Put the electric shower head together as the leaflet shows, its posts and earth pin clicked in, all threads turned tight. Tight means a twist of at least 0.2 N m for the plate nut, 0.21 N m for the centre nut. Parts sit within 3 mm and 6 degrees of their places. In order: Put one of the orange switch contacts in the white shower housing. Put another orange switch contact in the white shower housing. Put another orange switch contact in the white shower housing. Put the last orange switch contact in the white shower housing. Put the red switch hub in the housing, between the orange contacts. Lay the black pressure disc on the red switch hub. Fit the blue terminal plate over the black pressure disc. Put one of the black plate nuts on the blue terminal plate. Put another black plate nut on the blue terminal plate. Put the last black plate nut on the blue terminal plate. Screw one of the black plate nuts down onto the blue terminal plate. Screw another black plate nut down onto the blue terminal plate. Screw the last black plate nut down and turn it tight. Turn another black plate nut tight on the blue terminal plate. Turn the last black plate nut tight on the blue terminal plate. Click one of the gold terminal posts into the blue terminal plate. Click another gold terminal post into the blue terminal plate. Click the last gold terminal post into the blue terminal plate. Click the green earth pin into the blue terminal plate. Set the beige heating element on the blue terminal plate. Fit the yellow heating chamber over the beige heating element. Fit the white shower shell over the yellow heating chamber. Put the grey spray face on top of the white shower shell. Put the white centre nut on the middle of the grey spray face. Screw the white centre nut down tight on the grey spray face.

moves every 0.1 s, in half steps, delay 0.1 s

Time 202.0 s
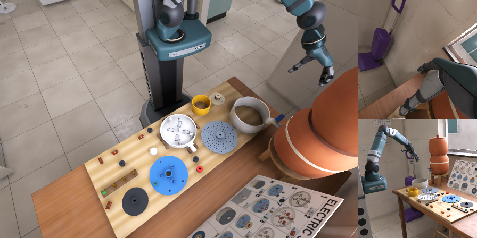C559 R632621372500600500587500450096t515488623i521606624m504606625e536531424

hold
R483504502500502500500
R455508505500504500500
R426514507500506500500
R404518509500508500500
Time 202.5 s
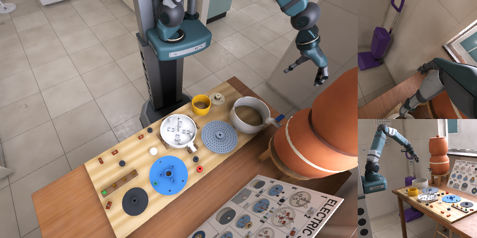C559 R624623373500600500585500448096t515488623i521606624m504606625e531528425

R392522509500510500500
R389522509501512501500
R394522507501512501500
R401520506501512501500
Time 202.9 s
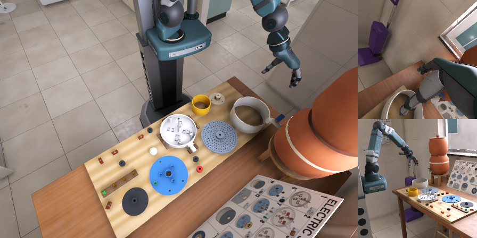C559 R602628375501600500581499441096t515488623i521606624m504606625e519522430

R421516504501510501500
R443512502500506503500
R469508499
R487504498500502500500
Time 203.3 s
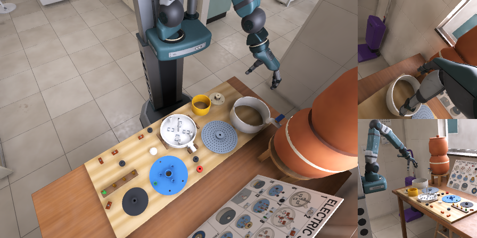C559 R589630376500600500578500437096t515488623i521606624m504606625e513520433

R496500498
hold
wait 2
R500498500
R500490500e500490500
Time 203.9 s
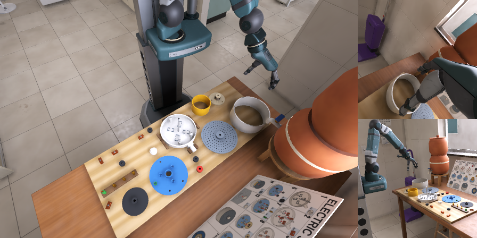C559 R589630376500600500577500436096t515488623i521606624m504606625e513520433

R500476500e501476499
R500462500e501462499
R500450500e499456501
R500444500e496454504
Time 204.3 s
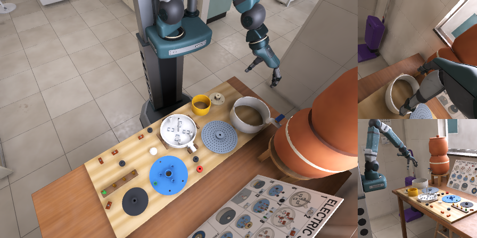C559 R589624376500600500577500436096t515488623i521606624m504606625e512513434

R500448500e497454503
R500452500e499456501
R500458500e501458499
R500460500e501458499
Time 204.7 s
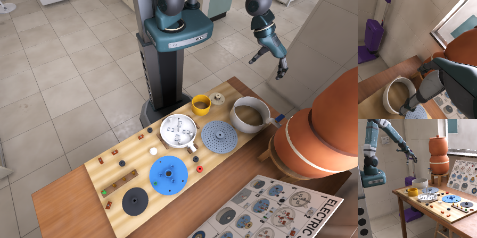C559 R589613376500600500577500436096t515488623i521606624m504606625e512503434

R500460500e501458499
R499460499e501458499
R499464499e504458496
R500476500e507466493
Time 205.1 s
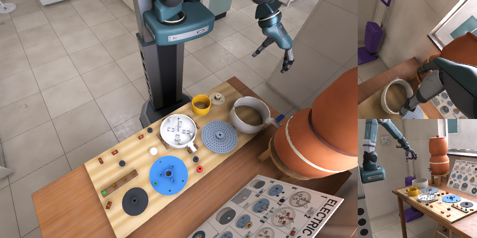C559 R589605376500600500577500436096t515488623i521606624m504606625e512494434

hold
hold
hold
hold
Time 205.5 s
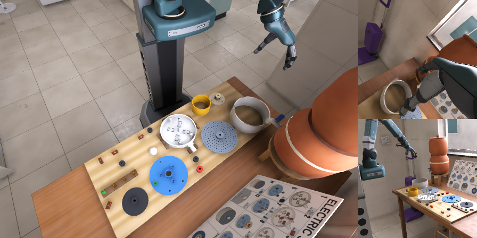C559 R589603376500600500577500436096t515488623i521606624m504606625e513492433

hold
hold
B500500496
B500500490
B500500483
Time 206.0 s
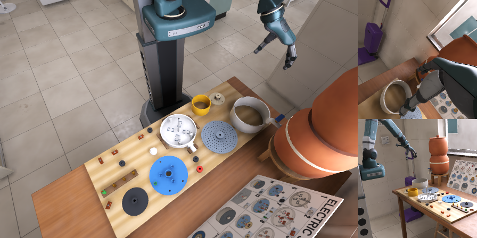C559 R588603375500600500577500436096t515488623i521606624m504606625e513492433

B500500477
R499500499 B500500470
B500500464
B500500459
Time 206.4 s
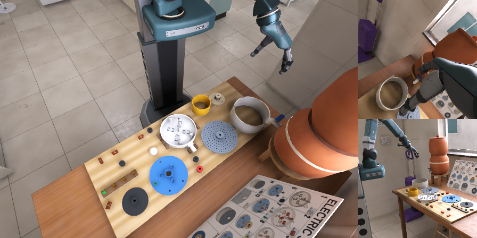C559 R582603368500600500572500430096t515488623i521606624m504606625e510492431

B500500453
B500500448
R497498500 B500500443
B500500438
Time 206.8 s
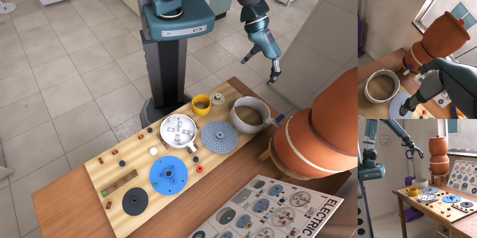C559 R568603356500600500561500421096t515488623i521606624m504606625e505492428

B500500433
B500500429
R499500499 B500500425
B500500423
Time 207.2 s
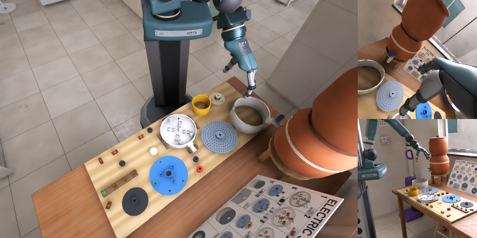C559 R545603343500600500544500410096t515488623i521606624m504606625e498492426

B500500420
R500500500500500500500 B500500417
B500500415
B500500413
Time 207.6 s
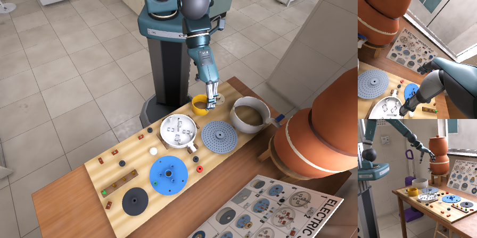C559 R516603333500600500522500402096t515488623i521606624m504606625e490492425

B500500412
B500500411
B500500411
R497500500 B500500411
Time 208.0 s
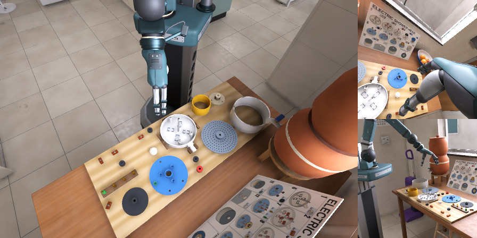C559 R482603330500600500496500400096t515488623i521606624m504606625e480492426

B500500413
B500500414
B500500415
B500500417
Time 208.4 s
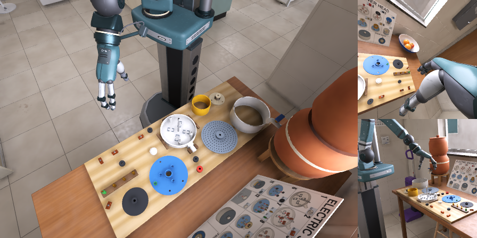C559 R449603336500600500471500404096t515488623i521606624m504606625e472492429

B500500420
B500500424
B500500428
B500500431
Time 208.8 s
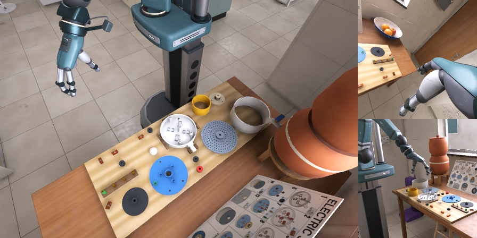C559 R421603349500600500450500413096t515488623i521606624m504606625e465492434

R500500500 B500500435
B500500439
B500500445
B500500450
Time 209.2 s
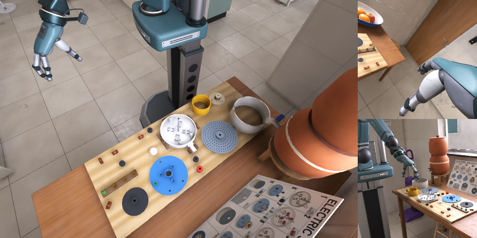C559 R402603363500600500435500424096t515488623i521606624m504606625e460492438

R501498501 B500500456
B500500462
R501500499 B500500468
B500500473
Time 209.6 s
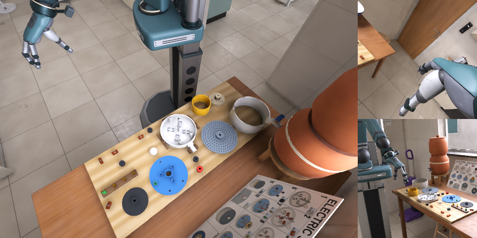C559 R390603375500600500426500433096t515488623i521606624m504606625e458492442

B500500479
B500500486
B500500493
B503500498
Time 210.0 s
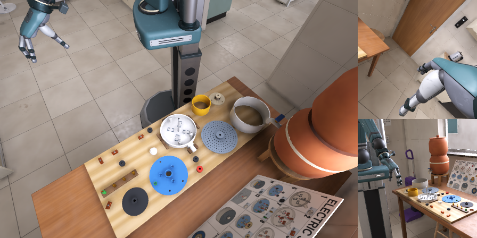C559 R386603380500600500422500437096t515488623i521606624m504606625e457492443

B514500500
R499500499 B528500500
B542500500
B552500500
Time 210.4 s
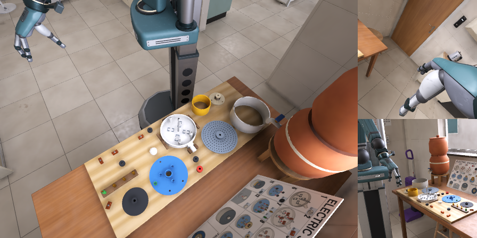C559 R379603379500600500422499437096t515488623i521606624m504606625e447492441

B559500500
B561500500
B559500500
B553500499
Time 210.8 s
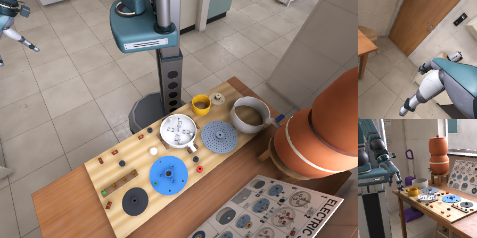C559 R354603373500600500422500437096t515488623i521606624m504606625e423492435

B543500499
B529500500
B514500500
B503500503
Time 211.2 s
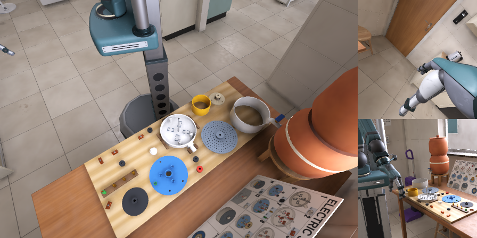C559 R338603369500600500422500437096t515488623i521606624m504606625e410492432

B499500511
B499500521
B500500530
R500500500 B500500539
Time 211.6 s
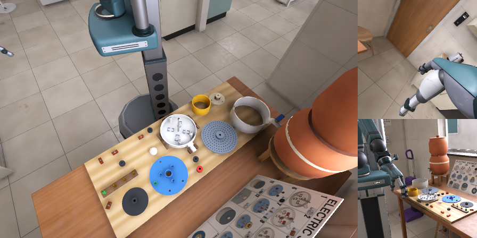C559 R342603365500600500425500434096t515488623i521606624m504606625e411492430

R503500500 B500500548
B500500555
R501500499 B500500562
B500500568
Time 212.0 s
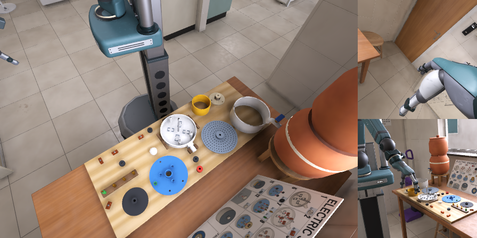C559 R355603351500600500435500424096t515488623i521606624m504606625e415492426

R501500499500498500500 B500500574
B500500578
R500500500500500500500 B500500581
B500500583
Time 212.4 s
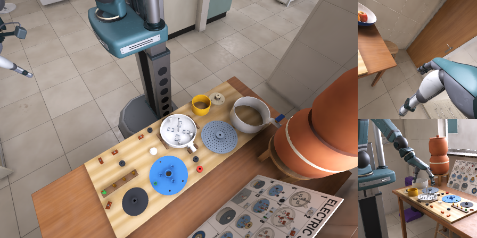C559 R379603334500600500454500411096t515488623i521606624m504606625e421492420

B500500585
B500500585
B500500584
B500500582
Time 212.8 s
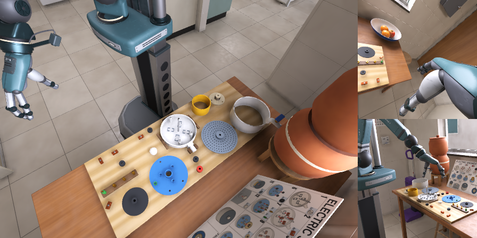C559 R409603323500600500477500403096t515488623i521606624m504606625e429492415

B500500579
B500500574
B500500569
B500500563
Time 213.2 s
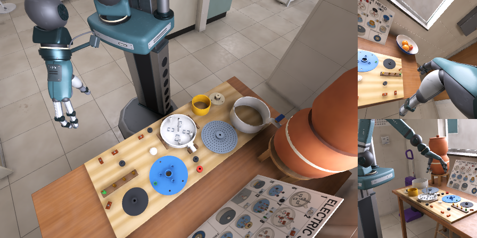C559 R438603318500600500499500400096t515488623i521606624m504606625e436492413

B500500556
B500500548
B500500541
R497500500 B500500532
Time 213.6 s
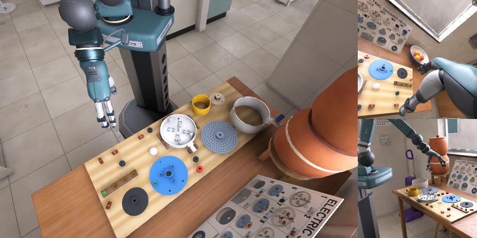C559 R459603319500600500515500401096t515488623i521606624m504606625e442492413

B500500523
B500500512
hold
hold
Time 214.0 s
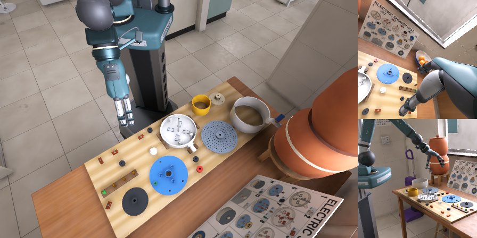C559 R466603321500600500520500402096t515488623i521606624m504606625e443492413

hold
B500500500
Ri498500500m500487500
Ri496500500m500461491
Ri495500500m501444468
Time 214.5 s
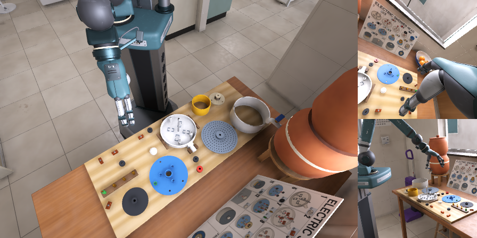C559 R466603321500600500520500402096t515488623i520606624m504598625e443492413

Rm502455454
Ri498500500m502478461
hold
Rm500499493
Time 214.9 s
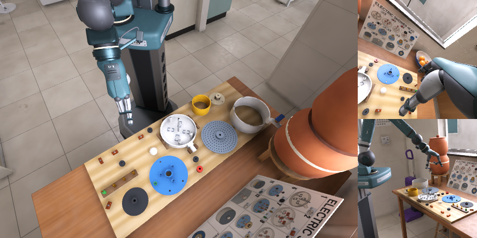C559 R466603321500600500520500402071t515488623i516605624m506544578e443492413

Rm500500498
R497510500t500509501i500491501
R494536500t500512501i500489501
R493568498500502500500t500515501i500486501
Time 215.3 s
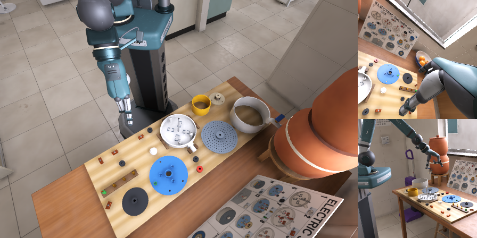C559 R466604321500600500520500402063t515493624i516599625m506544575e444493411

R492600500t500512500i500487500
R489614500500502500500t500512500i500487500
R487606501500502500500t500513500i500488500
R490586501500502500500t500512500i500488500
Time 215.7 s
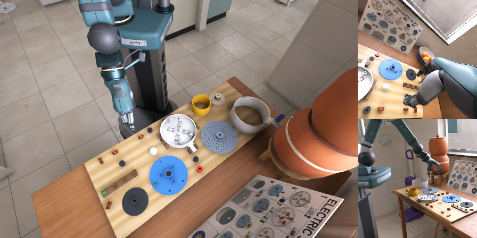C559 R464625320500600500519500402039t515509624i516583625m506544575e446500394

R493560501499502499500t500510500i500495500
R494536500t500503500i500495500
R497516500t500502500
R499504501500500500500t500499500i500499500
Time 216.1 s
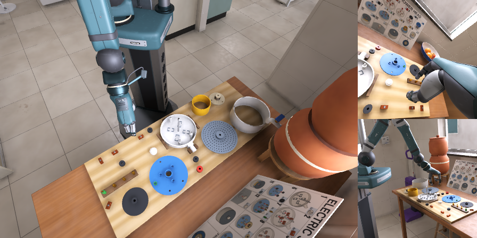C559 R463636321500600500518500402024t515519625i516574625m506544574e447505386

Rt501513497i501487497m500500498
Rt500504499i500496499m500500499
R499500499t501515497i501486497m500500498
Rt499495501i499506501m500500501
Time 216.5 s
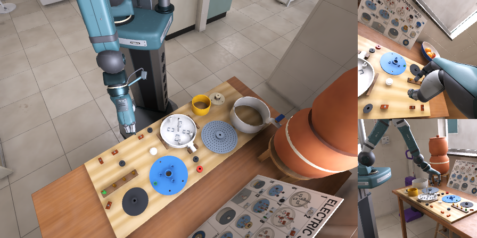C559 R463637321500600500518500402013t516526623i516566624m506544573e447505386

R500500500i499507502
Rt499492502i499509502
hold
hold
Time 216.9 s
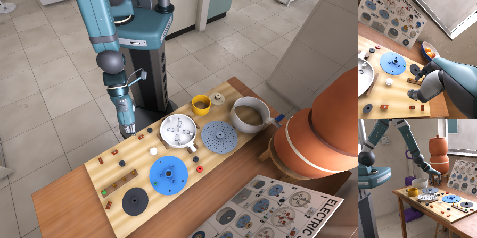C559 R463637321500600500518500402020t515522624i515571625m506544574e447505386

R476518490494492508500
R450540479488484520500
R424564470482476531500
R407576464478470541500
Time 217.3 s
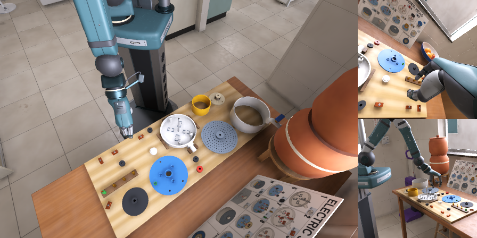C559 R456642317491599494525496403021t515522625i515572625m506544574e445510379

R396582461476468548500
R395584459479470550500
R402580464480472549500
R416570470485476545500
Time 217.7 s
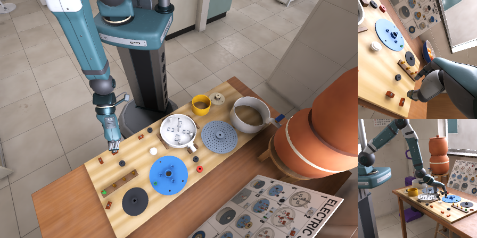C559 R435659308463589474548495412021t515522625i515572625m506544574e437528363

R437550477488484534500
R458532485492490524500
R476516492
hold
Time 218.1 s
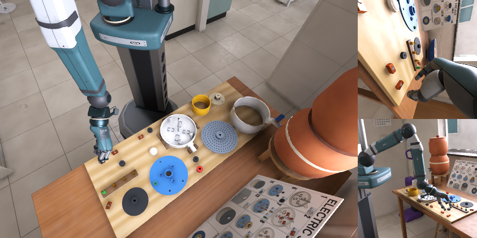C559 R423668303448577463558500418021t515522625i515572625m506544574e432538358

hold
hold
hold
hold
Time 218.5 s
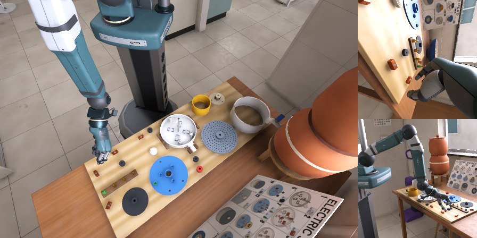C559 R422668303448577463558500418021t515522625i515572625m506544574e432538358

hold
R498500474496496504500
R494502450493494510500
R494504445493494510500
R495502457496494507500
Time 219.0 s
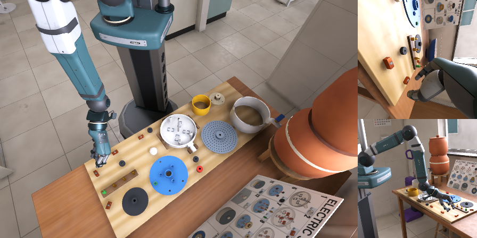C559 R421668296446573459560500420021t515522625i515572625m506544574e432541356

R498500477
R500498492499498501500
hold
hold
